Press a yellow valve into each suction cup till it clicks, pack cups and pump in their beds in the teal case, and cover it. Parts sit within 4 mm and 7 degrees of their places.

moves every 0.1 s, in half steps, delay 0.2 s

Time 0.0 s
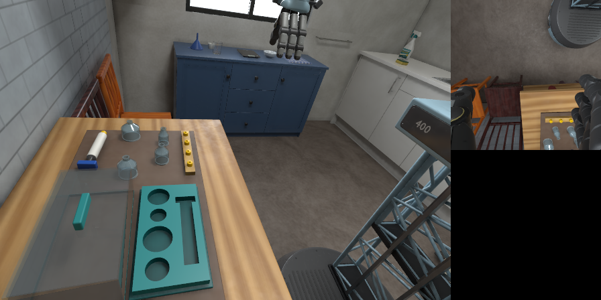C536 R556541471500600499512499401152t500408676i530590678m500590678r470590678e626404408

hold
Ri500503499r500503499
Ri500513494r500513494
Ri500520490r500520490
Ri500528482r500528482
Ri500522485r500522485
Ri500515489r500515489
Ri500508494r500508494
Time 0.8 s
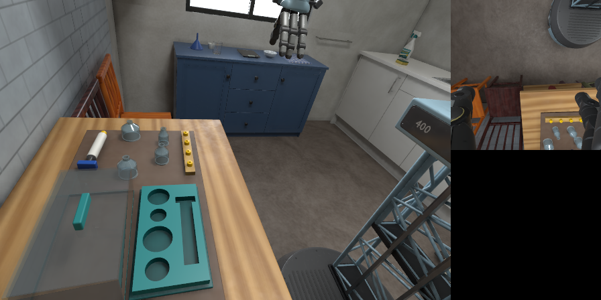C536 R556541471500600499512499401152t500407676i530617663m500590678r470617663e626404408

hold
hold
R494506492500502500500t500504500m500497500
R482514480500504500500t500507500m500493500
R464528461500510500500t500510500m500490500
R450542446498518501500t500511500m500489500
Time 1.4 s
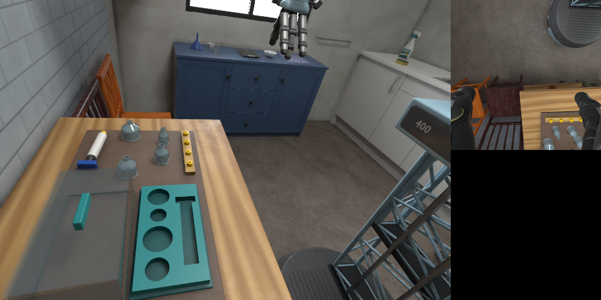C536 R554542469500600499510499401152t500411676i530624658m500587679r470624658e625404408

R443550434498524501500t500510499m500490499
R441552430497530499500t500508499m500489499
R438550429498534501500t500507499m500489499
R438552429496536502500t500506500m500489500
R438552429496536502500t500507500m500489500
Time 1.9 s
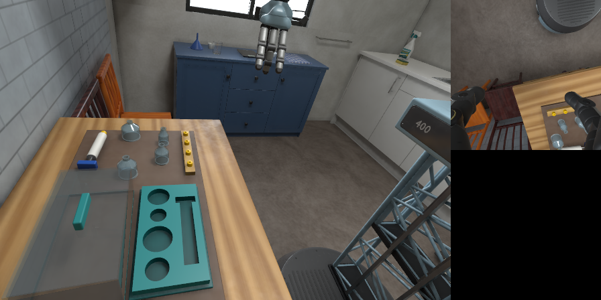C536 R539555453500600498486498401122t500424676i530624658m500569678r470624658e612408408

R437552430496538502500t500507500m500489500
R437554430496540502500t500508500m500489500
R438552429497542504500t500509500m500488500
R439552431497542504500t500509500m500488500
R439552431497540504500t500509500m500488500
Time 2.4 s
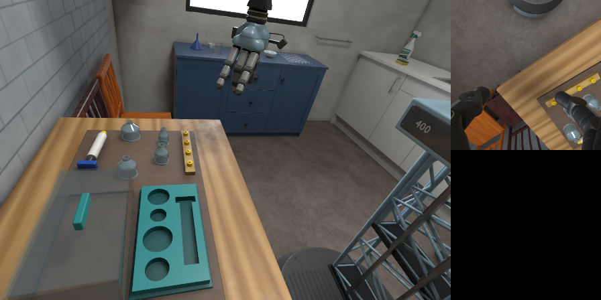C536 R524568436498600495454495411099t500433676i530624658m500555678r470624658e598412406

R438554429497540504500t500509500m500488500
R439554431499540503500t500509500m500488500
R441554430499538503500t500509500m500488500
R440554429497536504500t500509500m500488500
R439556431498532505500t500510500m500488500
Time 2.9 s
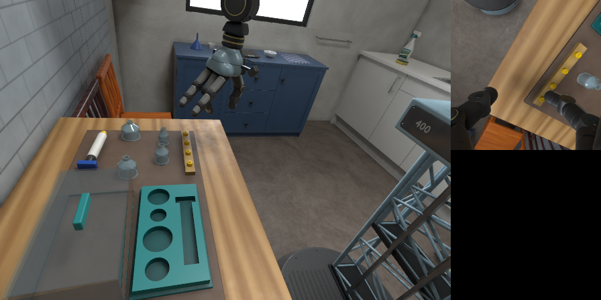C536 R507583417495600495424493435070t500445676i530624658m500538678r470624658e579420400

R440556433500530504500t500512500m500495500
R447552439499524503500t500512500m500496500
R456546448499518503500t500512500m500497500
R468536464501512502500t500512500
R480526476501506502500t500512500
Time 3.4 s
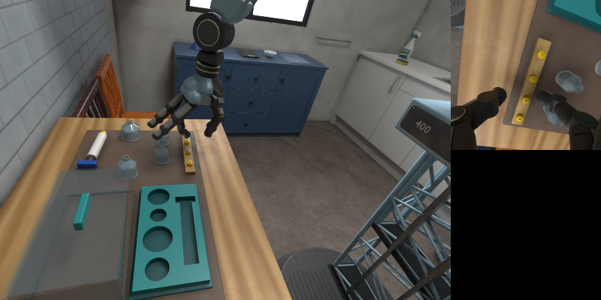C536 R491598400492600496409491459044t500459676i530624658m500526678r470624658e560430389

R490514487t500501500m500498500
R498506496t500511497i500499501m500482494r500499501
Rt500502500i500501499m500499500r500501499
Rt500505500
Rt500504499i500501499m500500501r500501499
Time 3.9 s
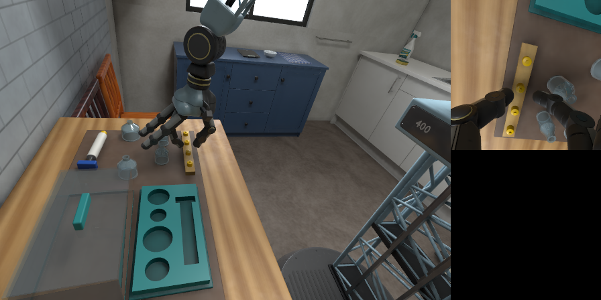C536 R487603395491599497408490462018t500473675i530623658m500514675r470623658e554435384

Rt500502500i500502498m500505501r500502498
Rm500503501
R502508504t500500501
R505520511
R506528513
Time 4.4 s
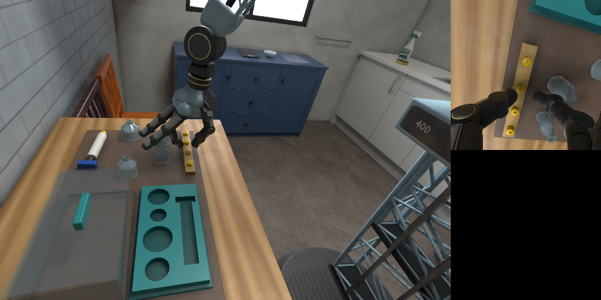C536 R487603395490599497408490462024t500474675i530623659m500522678r470623659e554435384

R503530505
R500526500
R500520500
R501514502
R500508500
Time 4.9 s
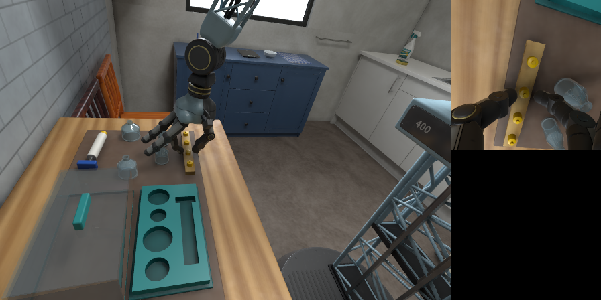C536 R488610397491599496408490462025t500475676i530623659m500523678r470623659e551440387

R500504500
hold
R500500500i500502498m500498500r500502498
Rm500495500
hold
Rm500495500
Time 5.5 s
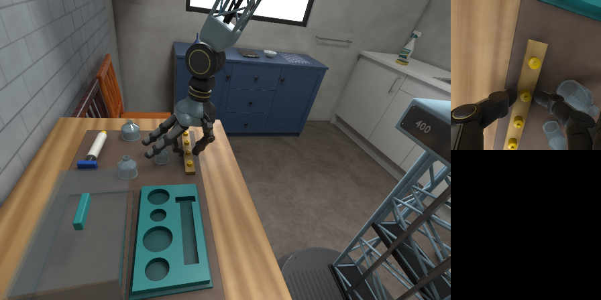C536 R488612397491599496408490462023t500474676i530622659m500521678r470622659e550441387

Rm500495500
Rm500499500
Rt500506498i500501499m500493497r500501499
Rt500507498m500492497
Ri500499500r500499500
Rt500504499
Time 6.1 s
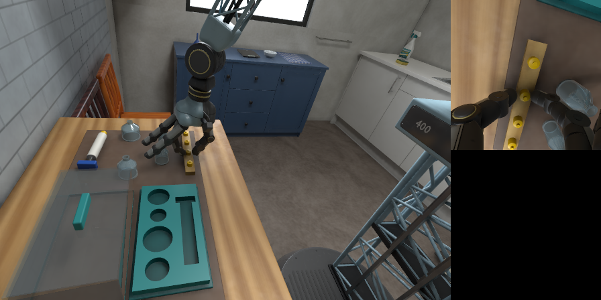C536 R488612397490599496408490462017t500476676i530622660m500516677r470622660e551441387

hold
R500498500
R500488500
R499474498499502498500i500505496m500493497r500505496
R489462490499506498500t500504499m500492497
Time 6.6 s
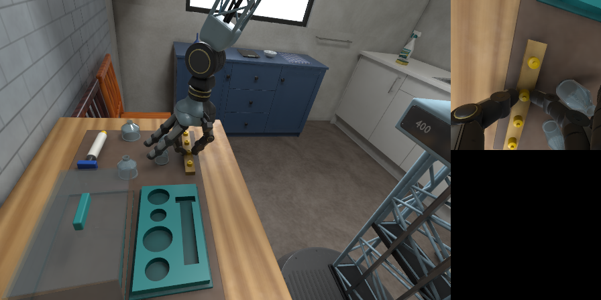C536 R488611397490599497408490462014t500478675i530616664m500515678r470616665e551440387

R473456480500514500500t500505499i500504497m500491497r500504497
R446452461500530500500t500506498
R428452445499546498500t500507498m500490496
R418456439501558497500t500508497m500488495
R416460438501562497500t500509497i500499500m500487494r500499500
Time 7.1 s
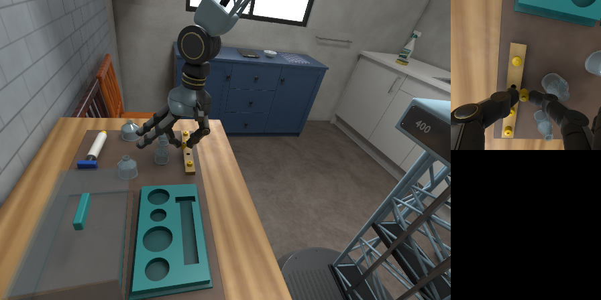C536 R480600391491600497403490478012t500478675i530620662m500513677r470620662e550436375

R415464436499562498500t500509497i500499501m500486494r500499501
R416470438500560500500t500510497m500485494
R423476443502550499500i500496503m500484493r500496503
R433484452500536500500t500511496i500499501m500483492r500499501
R453494467500522500500t500512496m500481492
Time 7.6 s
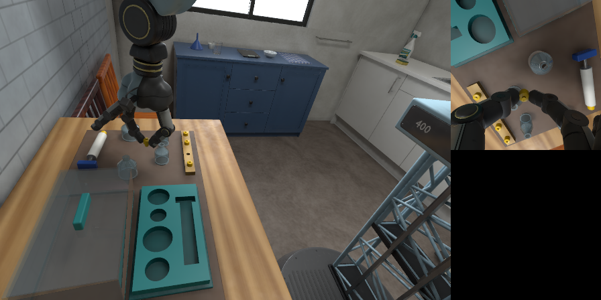C536 R457590375493600502406492534011t500479675i530619662m500513677r470619662e543442349

R472504482500510500500i500499500m500480491r500499500
R487504491t500513495i500499500m500479490r500499500
R496504497
Rt500515495i500495503m500477489r500495503
Rt500515494i500494504m500476488r500494504
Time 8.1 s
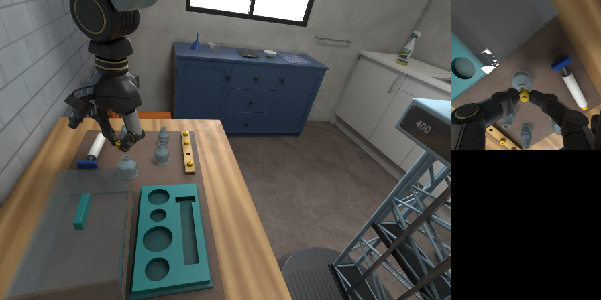C536 R448590369494600504412493547011t500479675i530616664m500513677r470616664e539447344

Rt500516494m500475488
Rt500517494i500497503m500474487
R501500502t500517493i500498502m500473486r500498502
R505512506499500498500t500518492m500472485r500498502
R508522512498500496500m500470484
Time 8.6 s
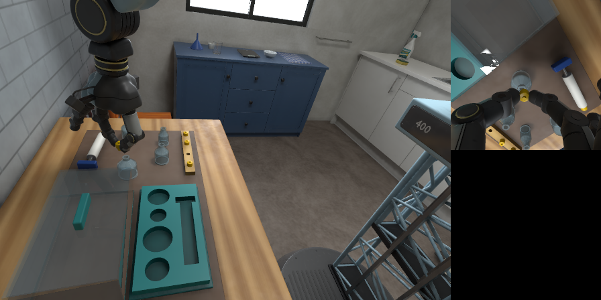C536 R448590369494600503412493547010t500480675i530611668m500513677r470610667e540447345

R509524515497500495500t500519492r500498501
R509518514497500495500t500520492i500499500m500468483
R506516508
R502518504t500521491i500498501m500466481r500498501
R498516501t500522490i500497501
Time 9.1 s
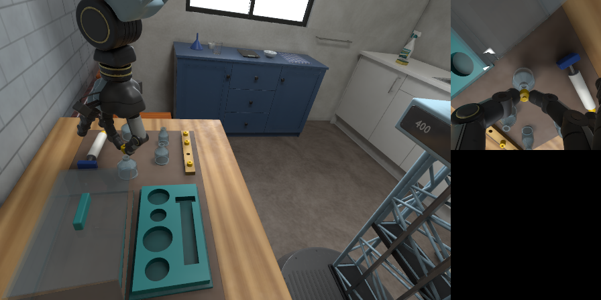C536 R450595372498600502412497547010t500480675i530609669m500513677r470608670e537450348

R498512501i500497502m500465480r500498501
R500508500t500523490m500464479r500498501
R502510499t500524489i500499501m500463478
R500512500
R501514502t500525488i500498501m500461476r500498501
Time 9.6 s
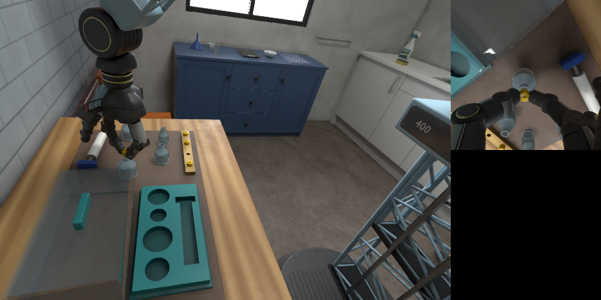C536 R450598372497600502412497547010t500480675i530606671m500513677r470606671e536452348

hold
Rt500526488i500498501m500459475r500498501
hold
Rt500527487i500498501m500458473r500498501
Rt500528486i500498501m500457472
R501500502i500497501m500456471r500498502
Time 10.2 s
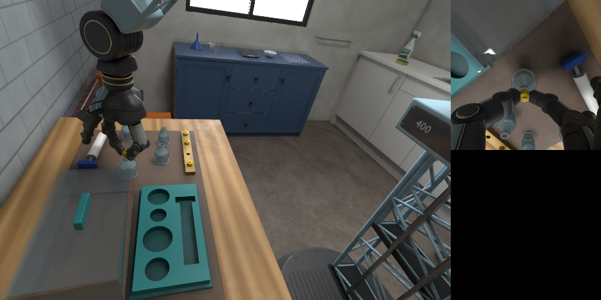C536 R450599372497600502412497547009t500481675i530603672m500513677r470602672e536453348

R501492502
R500486500t500529485i500498501m500454469r500498501
R502482499
R502486499t500531484i500499501m500453467r500498501
R500494500
Rt500532483i500498501m500452466r500498501
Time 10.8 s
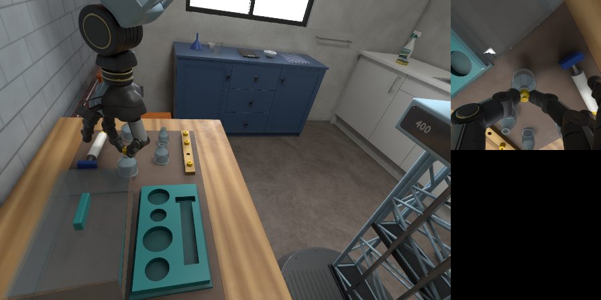C536 R450596372497600502412497547009t500481674i530600674m500513677r470600674e537451348

Ri500498501m500451465
Rt500533482i500498501m500450464r500497501
Ri500498501m500449463
Rt500534481i500498501m500449462r500498501
R501502502t500535481i500498501m500448461
R504506505
R504510505
R501510502
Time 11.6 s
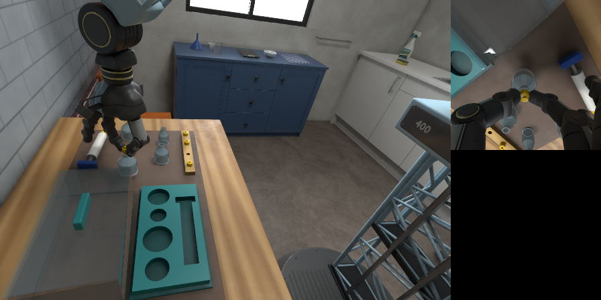C536 R450596372498600502412497547009t500481674i530597675m500513677r470596676e537451348

R499508498
R499508498
R500508500i500498501r500499500
R501508502
R501508502
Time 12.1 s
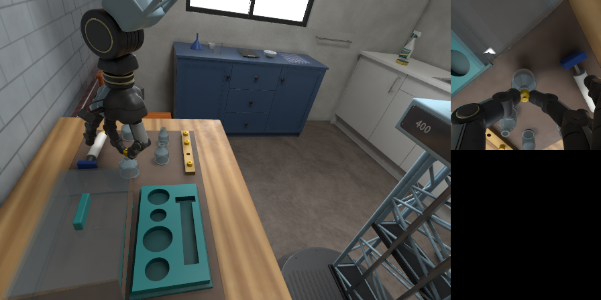C536 R451599372497600502412497547009t500481674i530596676m500513677r470596676e536452348

hold
hold
R500514500
R500518500
R501522502
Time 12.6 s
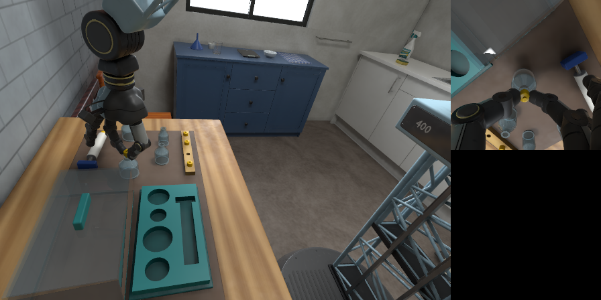C536 R451599372497600502412497547009t500481674i530595676m500513677r470595676e536453348

R501526502
hold
hold
R501522502
R501524502
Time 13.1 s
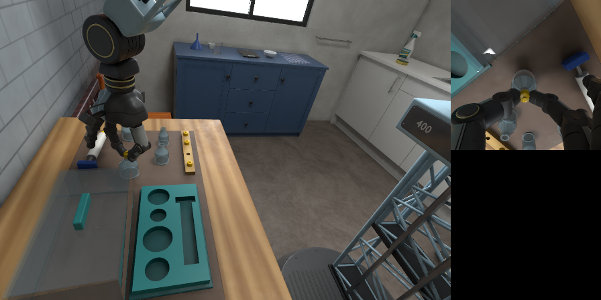C536 R451600372497600502412497547009t500481674i530595676m500513676r470595676e536453348

R501524502
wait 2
R501508502
R501494502t500527486m500458474
R501492502t500510496m500484493
Rt500499500m500499500
R500496500m500500499
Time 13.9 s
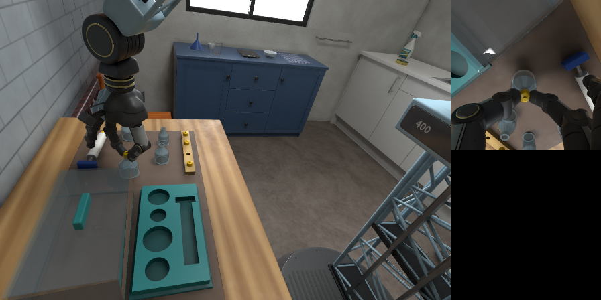C536 R451600372497600502412497547009t500481674i530595676m500513677r470595676e536453348

Rt500499500m500500499
hold
Rt500499499m500500499
hold
hold
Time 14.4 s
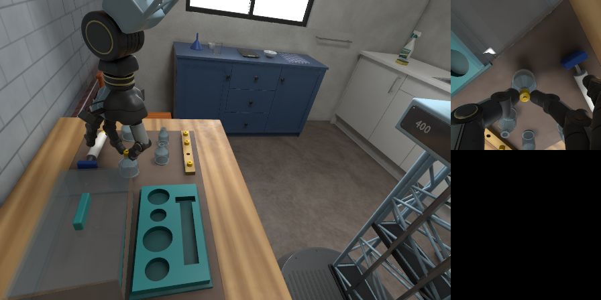C536 R451599372497600502412497547014t500478675i530595676m500516677r470595676e536452348

hold
Rm500499500
hold
hold
R502490499
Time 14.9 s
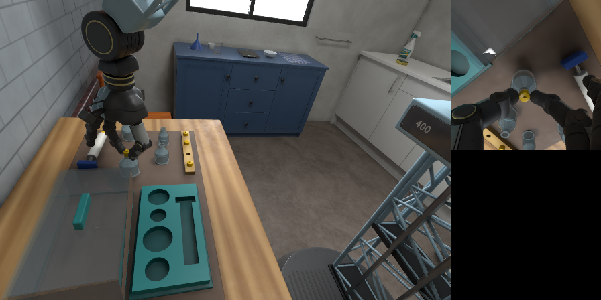C536 R451599372498600502412497547015t500477674i530595676m500516677r470595676e536452348

R502478499
R502472499t500500501
R502474499
R500484500
Rt500501500
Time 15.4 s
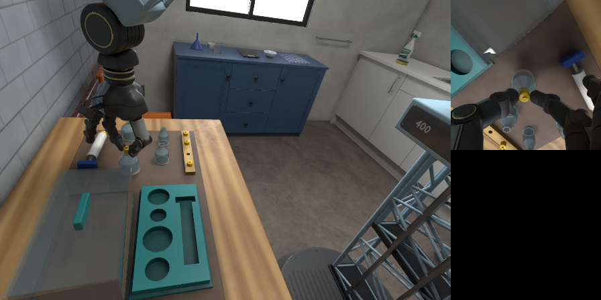C536 R451595372497600502412497547016t500477674i530595676m500516677r470595676e538449348

Rt500501500i500507497m500502500r500507497
Rt500499501i500517491m500505501r500518490
Rt500499501i500520489r500520489
Ri500516490m500504501r500519487
Ri500516487m500500501r500516488
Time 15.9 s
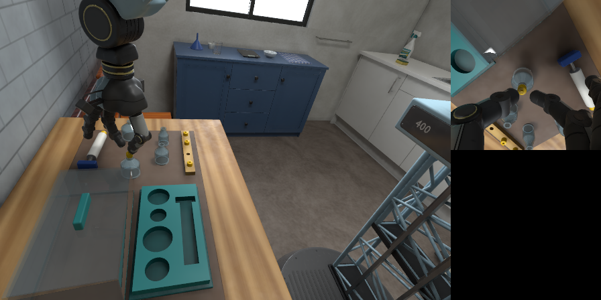C536 R451593372497600502412497547018t500477675i530605672m500518677r470605671e538449348

Rt500504501m500496501
Rt500504500
Rt500505500m500495500
Rt500505500m500494500
Rt500505500m500494500
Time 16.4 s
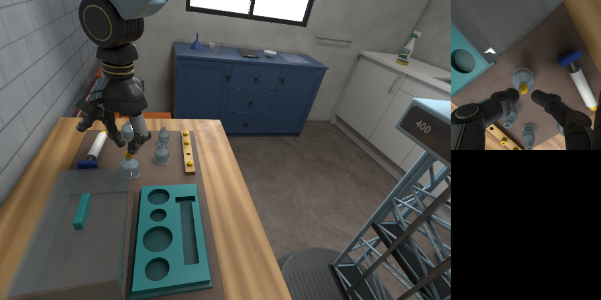C536 R451593372497600502412497547016t500478676i530618662m500518678r470624657e538449348

Rt500505500m500494500
Rt500505500m500494500
Rt500505500
Rt500505500
Rt500505500
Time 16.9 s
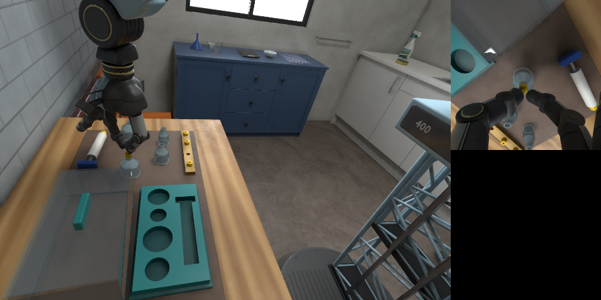C536 R451593372498600502412497547000t500486676i530619662m500509679r470625657e538449348

Rt500509496i500504496m500484493r500498502
Rt500514493i500498501m500476487r500493506
Rt500507497i500490507m500487494
Rt500501499i500490507m500496498r500492506
Ri500499501r500492506
R500502500t500501499i500507495m500496498r500492506
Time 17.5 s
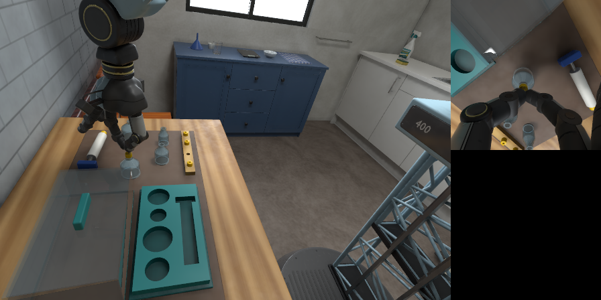C536 R451593372498600502412497547000t500489676i530609669m500507678r470619662e538449348

R500504500i500510493m500496498r500492505
R500506500i500508494r500496503
R502510499r500498501
R502514499r500501499
R500516500i500505496
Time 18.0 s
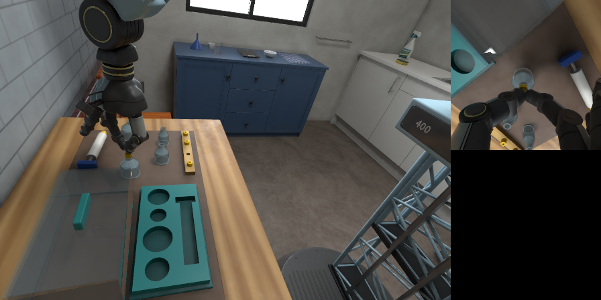C536 R451594372498600502412497547000t500488676i530611668m500508678r470609669e538449348

R498516501t500501499m500495498
R501520502t500503498i500506495m500493497r500504497
R501524502t500504499i500507494r500506496
R502530499i500508494m500493498r500506496
R502536499r500505497
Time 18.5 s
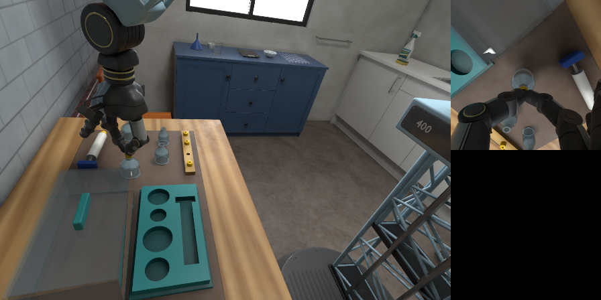C536 R451596372497600502412497547000t500487675i530612668m500506677r470610668e537451348

Rt500505499i500507494m500492498r500503498
hold
hold
R503522501
R503510501i500504497m500494499
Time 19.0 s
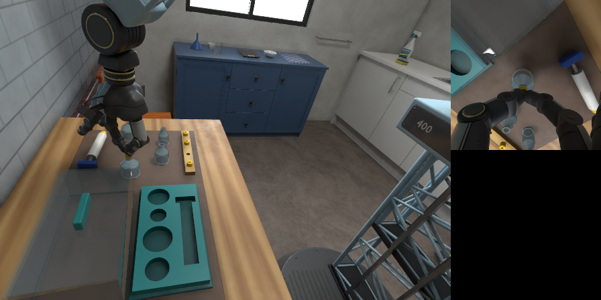C536 R451596372497600502412496547000t500487675i530617664m500506676r470617663e537451348

R503504501t500501500i500502498m500498499
R502500499t500499500i500501499m500500499
R500500500t500498500m500501499
Rt500497500i500497502m500502500
Ri500497503
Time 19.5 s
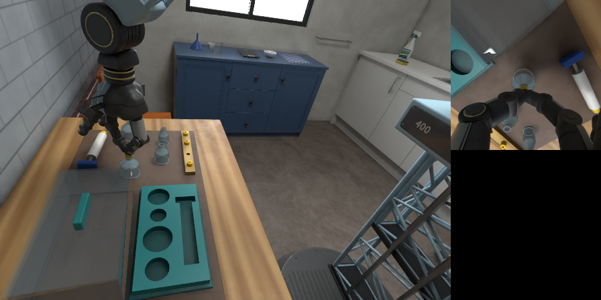C536 R451596372497600502412497547000t500488675i530617664m500506677r470617663e538450348

Rt500496500m500503500
Rt500491500i500503498m500509500r500502498
R500502500t500487501i500507494m500513501r500505496
R498512501t500490501i500508493m500512501r500506495
R498524501t500495501i500506495m500508501r500505496
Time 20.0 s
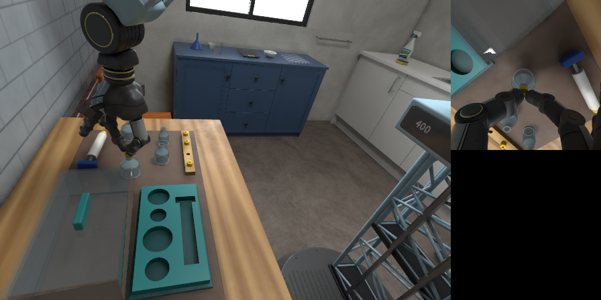C536 R451596372498600502412497547008t500481675i530616664m500512677r470618662e537450348

R498524501t500499500r500503497
R500514500m500502500r500502498
Ri500504497
R500502500
Rt500501500m500498500
